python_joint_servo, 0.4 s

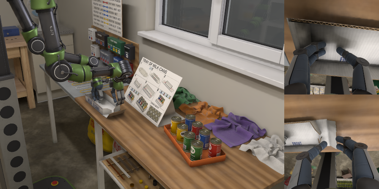R joints 8 -2 88 43 -88 86, 447 -191 901, 1 5 -100, -10 -99 -5, 22, tips 0 -20 146, 12 19 147, -12 19 146. L joints -15 10 60 41 -68 84, 469 47 818, 0 3 -100, -10 -99 -3, 26, tips 0 21 143, 12 -22 146, -12 -23 146. Torso joints 817. Base. Camera -440 -1438 1638, 59 69 -41, 76 -65 1
right.servo_j([0.140, -0.034, 1.531, 0.746, -1.540, 1.493])
right.gripper.move(0.022)
right.move_thumb(0.000, -0.020, 0.146)
right.move_index(0.012, 0.019, 0.147)
right.move_middle(-0.012, 0.019, 0.146)
left.servo_j([-0.266, 0.178, 1.039, 0.722, -1.193, 1.470])
left.gripper.move(0.026)
left.move_thumb(0.000, 0.021, 0.143)
left.move_index(0.012, -0.022, 0.146)
left.move_middle(-0.012, -0.023, 0.146)
torso.move(0.817)
base.move(0.000, 0.000, 0.000)

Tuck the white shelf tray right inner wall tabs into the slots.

right.servo_j([0.341, 0.015, 1.410, 0.796, -1.645, 1.304])
right.gripper.move(0.024)
right.move_thumb(0.000, -0.021, 0.146)
right.move_index(0.012, 0.020, 0.147)
right.move_middle(-0.012, 0.020, 0.147)
left.servo_j([-0.269, 0.191, 0.986, 0.715, -1.162, 1.455])
left.gripper.move(0.010)
left.move_thumb(0.000, 0.018, 0.144)
left.move_index(0.012, -0.018, 0.145)
left.move_middle(-0.012, -0.019, 0.145)
torso.move(0.815)
